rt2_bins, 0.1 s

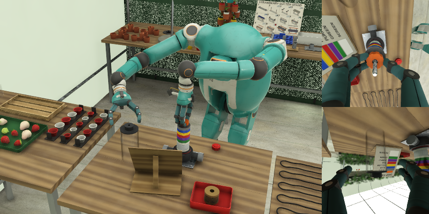R 678 -172 148, 53 68 -50, -79 61 -1, 109, tips 0 -64 146, 12 63 147, -12 63 147. L 588 87 201, 0 0 -100, -100 -10 0, 29, tips 0 24 145, 12 -23 146, -12 -21 146. Base. Camera 1661 781 975, -69 -53 -49, -61 79 1

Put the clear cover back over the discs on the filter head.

0 128 128 128 128 128 128 34 128 128 128 128 128 128 128 128 128 128 128 127 128 128 86 226 128 128 128 128 128 128 128 128 128 128 128 128
